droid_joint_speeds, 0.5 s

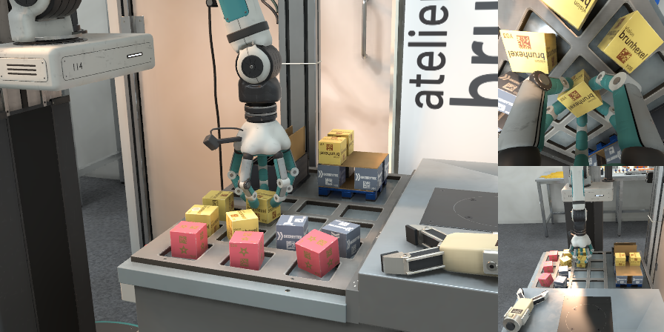R joints -6 44 117 0 18 -74, 501 49 53, 1 0 -100, 17 99 0, 48, tips 0 -32 146, 30 -10 146, 17 27 146, -18 27 146, -29 -9 146. Torso joints 694. Base. Camera 978 -974 446, -43 86 -28, 90 43 -4

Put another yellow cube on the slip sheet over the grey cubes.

[-0.15, -0.02, -0.47, 0.03, 0.48, -0.02, 0.80, 0.000, 0.000, 0.000, -0.002, -0.001, -0.002, 0.003, -0.001, 0.001, -0.002, -0.002, -0.001, 0.000, 0.000, 0.000, 0.000, 0.000, 0.000, 0.000]
